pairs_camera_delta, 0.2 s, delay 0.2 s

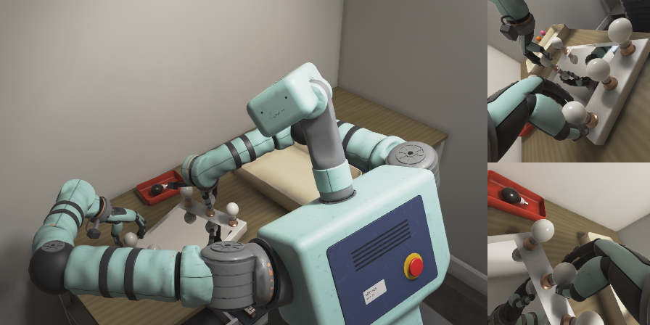R -96 104 1408, 4 80 59, 15 -59 79, 25, tips 8 20 104, 21 58 106, 2 57 106. L -288 194 1292, 4 81 59, -81 37 -45, 43, tips 14 -11 105, 17 -67 106, 3 -67 105. Base. Camera 995, -4 -81 -59

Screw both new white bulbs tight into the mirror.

R: position x=+0 y=+0 z=-1 rotation rx=+0.0 ry=+0.0 rz=-0.1 grip=-17 thumb thumb_x=+15 thumb_y=+31 thumb_z=-13 index index_x=-4 index_y=-25 index_z=-11 middle middle_x=+1 middle_y=-10 middle_z=-5 | L: position x=-1 y=+0 z=-1 grip=-1 thumb thumb_x=-1 thumb_y=+0 thumb_z=+0 index index_x=+1 index_y=+0 index_z=+0 middle middle_x=+0 middle_y=+0 middle_z=+0 | base forward=+0 left=+0 turn_left=+0.0
